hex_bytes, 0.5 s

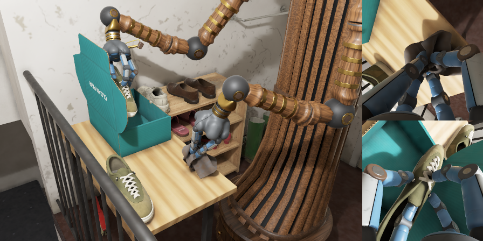R -241 552 1205, 15 82 -55, -80 -22 -55, 46, tips 0 -36 175, 38 -1 174, -1 29 174, -2 1 174. L 57 686 951, -41 91 11, 81 30 51, 17, tips 0 33 174, 13 17 184, 3 -4 181, -13 9 185. Base. Camera 777, 1 51 86, 100 -1 0

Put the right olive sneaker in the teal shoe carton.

7FB800800800800800D7A8008017FE8008008008008008008107F17F0804864959800800800FCD800800800800800800800800800800800800800800800
